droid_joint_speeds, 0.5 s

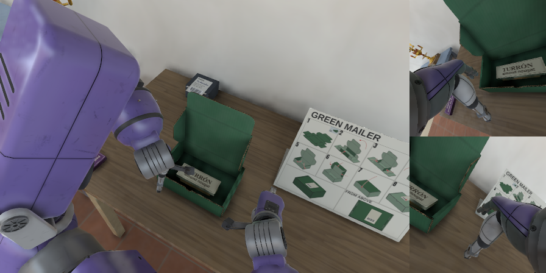R joints 53 73 -24 131 51 -59 37, 486 -251 116, 17 5 -98, 95 25 17, 96, tips 15 -12 123, 24 104 125, 6 106 125, -10 40 66. L joints 144 13 -107 126 91 -100 149, 376 39 142, -13 4 -99, -73 -68 7, 96, tips 15 11 123, 24 -104 125, 6 -105 126, -10 -40 66. Torso joints 354. Base. Camera 143 -287 788, 51 38 -77, 66 -75 6

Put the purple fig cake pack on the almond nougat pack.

[-0.01, 0.00, 0.00, 0.00, -0.01, 0.01, 0.00, 0.00, 0.000, 0.000, 0.000, 0.000, 0.000, 0.000, 0.000, 0.000, 0.000, 0.000, 0.000, 0.000, 0.03, 0.64, -0.49, 0.26, 0.16, 0.04, 0.37, 0.00, 0.000, 0.000, 0.000, 0.000, 0.000, 0.000, 0.000, 0.000, 0.000, 0.000, 0.000, 0.000, 0.003, 0.000, 0.000, 0.000]
